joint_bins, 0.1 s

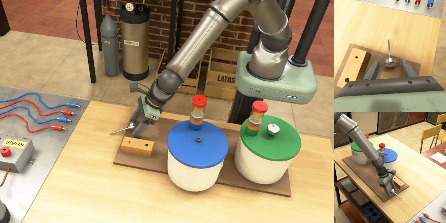R joints 35 42 -10 100 -35 12 -120, 474 -468 32, 19 -48 -86, -93 -37 0, 62. Torso joints 454. Base. Camera 1199 -260 803, -73 -10 -68, -18 98 6

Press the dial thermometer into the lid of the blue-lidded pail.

128 128 128 128 128 128 128 145 128 128 128 128
